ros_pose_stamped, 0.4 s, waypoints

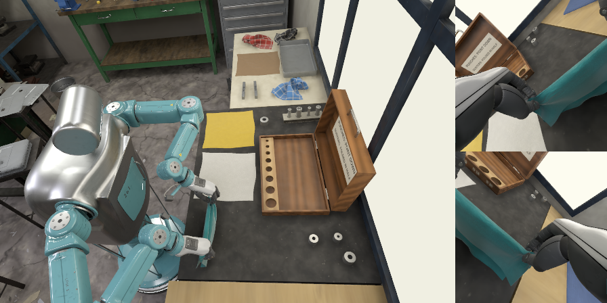R 458 -246 109, -1 0 -100, 100 -1 -1, 0, tips 16 42 123, 21 54 125, 5 53 124. L 460 -43 108, 0 0 -100, -100 0 0, 0, tips 16 -45 122, 21 -57 125, 5 -53 124. Base. Camera 663 -535 1005, -12 63 -77, 99 4 -12
right_pose: {position: {x: 0.4585, y: -0.2459, z: 0.1091}, orientation: {x: -0.709, y: -0.705, z: 0.003, w: 0.002}}
right_gripper: {position: 0.0000}
right_thumb: {thumb_x: 0.0157, thumb_y: 0.0417, thumb_z: 0.1227}
right_index: {index_x: 0.0213, index_y: 0.0543, index_z: 0.1251}
right_middle: {middle_x: 0.0048, middle_y: 0.0533, middle_z: 0.1244}
left_pose: {position: {x: 0.4601, y: -0.0425, z: 0.1084}, orientation: {x: 0.706, y: -0.708, z: -0.001, w: 0.001}}
left_gripper: {position: 0.0000}
left_thumb: {thumb_x: 0.0161, thumb_y: -0.0447, thumb_z: 0.1220}
left_index: {index_x: 0.0215, index_y: -0.0566, index_z: 0.1249}
left_middle: {middle_x: 0.0050, middle_y: -0.0533, middle_z: 0.1236}
base: {forward: 0.0000, left: 0.0000, turn_left: 0.000}

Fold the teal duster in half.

right_pose: {position: {x: 0.4890, y: -0.2464, z: 0.0940}, orientation: {x: -0.709, y: -0.705, z: 0.002, w: 0.002}}
right_thumb: {thumb_x: 0.0205, thumb_y: 0.0745, thumb_z: 0.1045}
right_index: {index_x: 0.0191, index_y: 0.0297, index_z: 0.1122}
right_middle: {middle_x: 0.0050, middle_y: 0.0416, middle_z: 0.1181}
left_pose: {position: {x: 0.4911, y: -0.0421, z: 0.0939}, orientation: {x: 0.706, y: -0.708, z: 0.000, w: 0.001}}
left_thumb: {thumb_x: 0.0203, thumb_y: -0.0750, thumb_z: 0.1040}
left_index: {index_x: 0.0194, index_y: -0.0329, index_z: 0.1130}
left_middle: {middle_x: 0.0051, middle_y: -0.0431, middle_z: 0.1183}
base: {forward: 0.0002, left: 0.0000, turn_left: 0.000}
